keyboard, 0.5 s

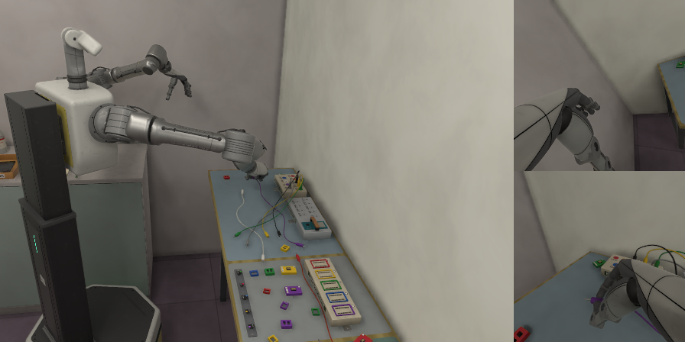R 29 850 1736, -23 83 52, 91 -1 42, 0, tips 18 40 122, 19 61 123, 7 48 68, -11 46 60. L -352 566 2029, 0 100 0, -71 0 -71, 104, tips 9 10 133, 25 -112 135, 7 -113 135, -11 -113 131. Base. Camera 901, 2 42 91, 100 -5 0

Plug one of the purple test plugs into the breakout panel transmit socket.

R> d39 r54 s4 k21 q4 l15 thumb 2 10 -5 index 2 -9 -5 ring 0 1 0
